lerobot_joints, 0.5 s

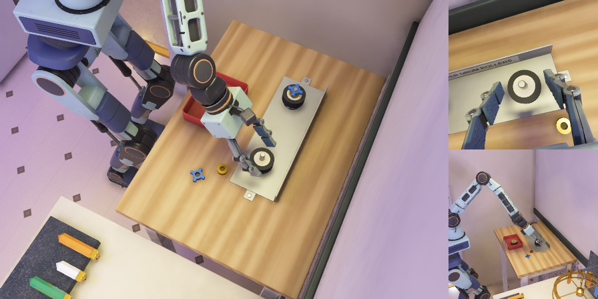R joints 7 41 -36 109 96 32 78, 567 -309 62, 57 -13 -81, -22 -98 0, 73. Torso joints 367. Camera 585 -753 985, -10 43 -90, 97 24 0
{"j1.pos": 7.3, "j2.pos": 41.1, "j3.pos": -36.2, "j4.pos": 109.4, "j5.pos": 95.5, "j6.pos": 32.0, "j7.pos": 78.2, "grip.pos": 53, "t1.pos": 367.2}

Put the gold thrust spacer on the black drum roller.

{"j1.pos": 9.2, "j2.pos": 36.6, "j3.pos": -39.4, "j4.pos": 114.3, "j5.pos": 92.2, "j6.pos": 35.0, "j7.pos": 75.5, "grip.pos": 53, "t1.pos": 367.2}
